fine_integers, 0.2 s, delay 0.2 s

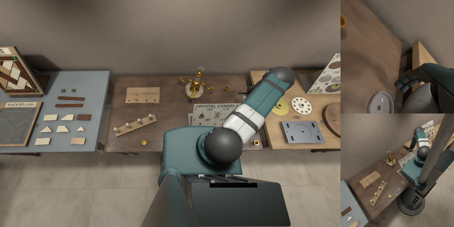R 509 -448 46, -17 -21 -96, 91 -41 -7, 83, tips 15 -2 124, 24 96 126, 7 96 125. Base. Head 0 69. Camera -4 173 988, 36 0 -93, 0 -100 0
50901,-44782,4591,25378,16627,-3935,8302,1532,-233,12404,2426,9558,12550,658,9578,12546,0,0,0,-4,11998

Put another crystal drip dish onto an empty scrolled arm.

50812,-44807,2852,26655,15172,-2809,6736,1545,825,12410,2421,8797,12550,653,8738,12545,0,0,2,-4,11980
